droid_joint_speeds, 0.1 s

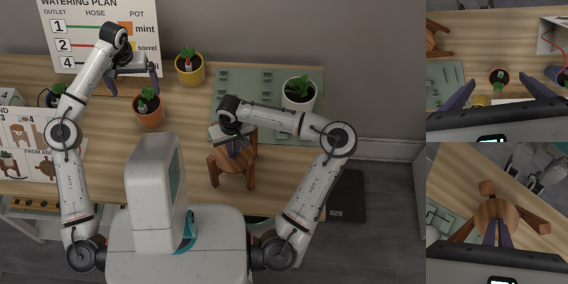R joints 121 34 -110 108 114 -82 49, 411 -132 130, 0 0 -100, -33 95 0, 9. L joints 117 15 -103 44 -68 105 -151, 583 176 252, 0 0 -100, 0 100 0, 128. Torso joints 266. Base. Camera -232 -167 1354, 49 7 -87, 1 -100 -8

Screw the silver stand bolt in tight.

[0.30, -0.11, -0.41, 0.01, 0.21, 0.29, 1.90, 1.00, -0.01, 0.03, 0.00, 0.06, 0.00, -0.03, 0.02, 0.00, 0.012, 0.000, 0.000, 0.00]
